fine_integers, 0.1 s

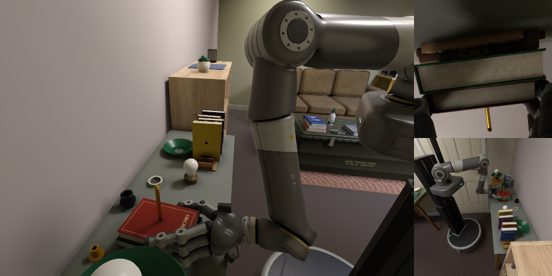R 497 408 82, 93 32 -17, -29 94 18, 111, tips 0 -70 177, 30 66 179, 0 65 178, -30 97 176. Base. Camera 248 660 510, 47 -75 -46, -85 -53 2
49682,40799,8193,-1284,17482,3719,11141,0,-7013,17657,3034,6562,17858,0,6458,17850,-3034,9655,17589,0,0,0

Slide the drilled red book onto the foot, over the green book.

49608,40813,8160,-1285,17485,3712,11773,0,-7363,17658,3034,6902,17859,0,6867,17849,-3034,9604,17612,-4,0,-4
